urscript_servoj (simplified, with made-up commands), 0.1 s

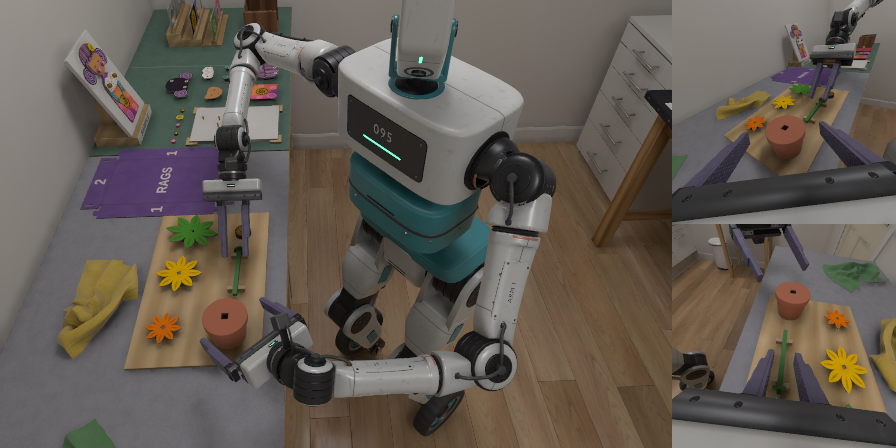R joints -1 82 -26 131 -107 30 -11, 391 -207 67, 44 56 -70, 79 -62 0, 36. L joints 38 26 -38 84 -83 67 -63, 506 -12 110, 3 -91 -42, -100 -3 0, 128. Torso joints 362. Base. Camera 718 528 966, -45 -52 -72, -76 65 0
right: servoj([-0.0219, 1.4350, -0.4620, 2.2912, -1.8616, 0.5264, -0.1922])
right: rq_move(183)
left: servoj([0.6669, 0.4461, -0.6597, 1.4694, -1.4428, 1.1655, -1.1064])
left: rq_move(0)
set_torso([0.362])
set_base([0.000, 0.000, 0.0000])

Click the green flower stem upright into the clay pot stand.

right: servoj([-0.0158, 1.4059, -0.4690, 2.2818, -1.8852, 0.5512, -0.1901])
right: rq_move(189)
left: servoj([0.6715, 0.4350, -0.6696, 1.4597, -1.4507, 1.1622, -1.0988])
left: rq_move(6)
set_base([0.000, 0.000, 0.0001])
